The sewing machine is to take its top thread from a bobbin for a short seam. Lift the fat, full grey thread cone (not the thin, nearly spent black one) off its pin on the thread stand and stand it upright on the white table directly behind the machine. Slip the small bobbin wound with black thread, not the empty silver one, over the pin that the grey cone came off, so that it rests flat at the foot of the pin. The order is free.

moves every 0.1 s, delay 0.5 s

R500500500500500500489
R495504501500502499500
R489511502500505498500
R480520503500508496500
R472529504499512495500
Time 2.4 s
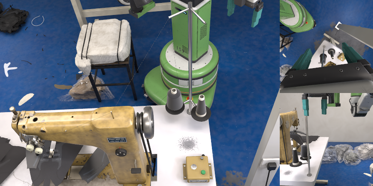C552 R566694477500600500568500427094e542658553

R466534504499514494500e502510518
R464536505500515494500e502509515
R463537505500516494500e503512511
R463538504499516493500e503512508
R462538504499516493500e503512504
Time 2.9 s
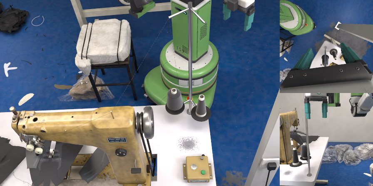C552 R561700478504600500562497421083e542660556

R462537505500516493500e504512500
R463537505500516494500e504511495
R463537504500516494500e504510491
R462537503499516494500e504511485
R462537502499516493500
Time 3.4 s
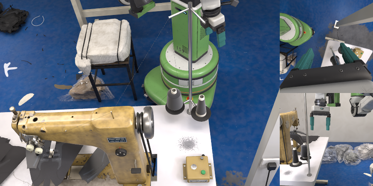C552 R542720479517599496537490407083e543666563

R464533501500517493500
R466530497500517493500
R468525493499517493500
R471520489499517492500
R475514485500517492500
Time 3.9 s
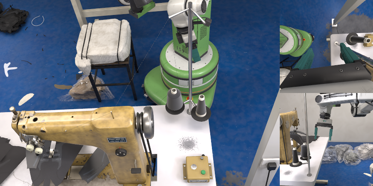C552 R522740481527596490507487401083e546671559

R478509482500517493500
R481504479500517493500
R483500475499518492500
R486496471499518492500
R489493470499517493500
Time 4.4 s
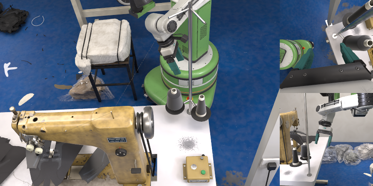C552 R506753477535591479475488404083e547677541

R490491469499516493500
R490491470500516493500e488487479
R492492475500514494500e490488484
R494494483499510496500e493492490
R497497491499505498500
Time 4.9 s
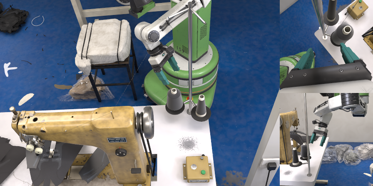C552 R497754464539586468445494417083e543676521

R498499496
R500499499
R500499500500500500500
hold
R501502499
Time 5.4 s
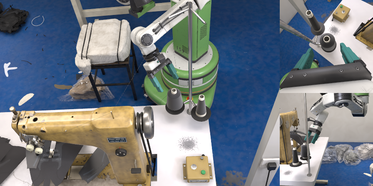C552 R493751451539582458427500432083e539671511

R505508494
R509516489
R513522485
R514525484
R512521487
R508515491
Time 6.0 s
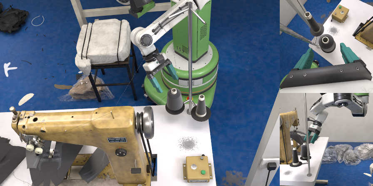C552 R493751450539582458427500432083e538671511

R504507495
R501503499
hold
R499499500500500500495
R500499500
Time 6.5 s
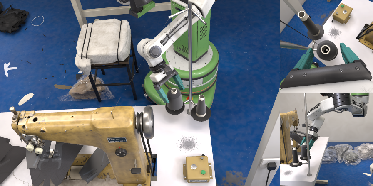C552 R500761444539582458427500432083e540678510

hold
hold
hold
R500500500500500500495
hold
R499500500500500500495
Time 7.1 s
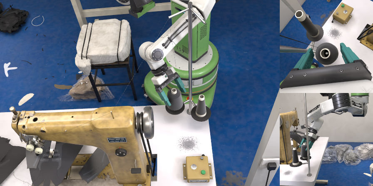C552 R501763443539582458427500432083e540680509

hold
R500500500500501500495
hold
R500499501500500500495
hold
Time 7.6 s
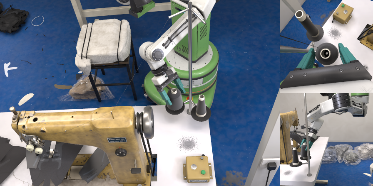C552 R501763443539582458427500432069e540680509

R500499500
hold
R500499500500500500495
hold
hold
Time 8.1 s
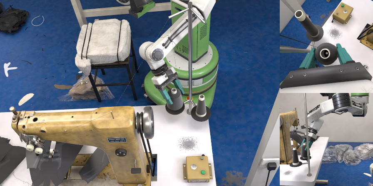C552 R501763443539582458426500432061e540680509

hold
R500500500
R500498500
R500493500e500493500
R500486500e500486500
R500480500e500480500
R500475501e500476501
R500471501e500473502
R500474501e500476501
R500476500e500477500
R500477500e500477500
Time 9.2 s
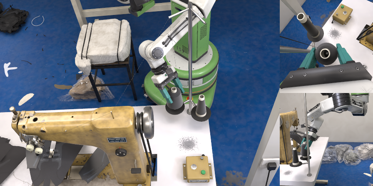C552 R501760442539582458426500432061e540677509

R500478500e500478500
R500478500e500479500
R500478500e500478500
R500478500e500478500
R500479500e500479500
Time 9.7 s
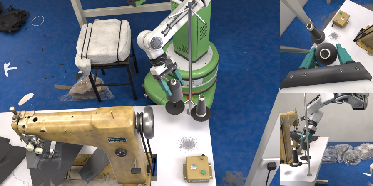C552 R501747443539582458426500432061e540664510

R500479500e500479500
R500480501e500480500
R500479501e500480500
R500480501e500480500
R500484500e500483499
